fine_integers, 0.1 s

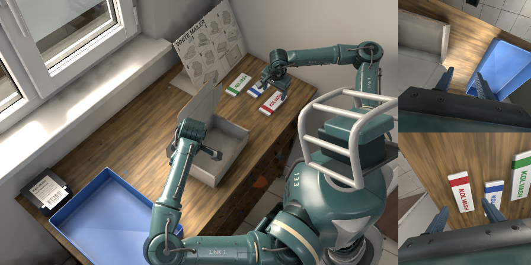R 431 -362 87, 2 -18 -98, 100 0 2, 76. L 423 198 227, 18 4 -98, -16 99 1, 50. Base. Camera 16 599 1185, 38 -45 -81, -76 -65 0
43116,-36190,8676,21224,21204,-1722,7636,42261,19770,22687,-2323,29522,335,4977,0,0,0

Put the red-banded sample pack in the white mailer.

43089,-36295,7869,21266,21160,-1789,7636,42262,19769,22675,-2323,29523,338,4977,-12,6,1
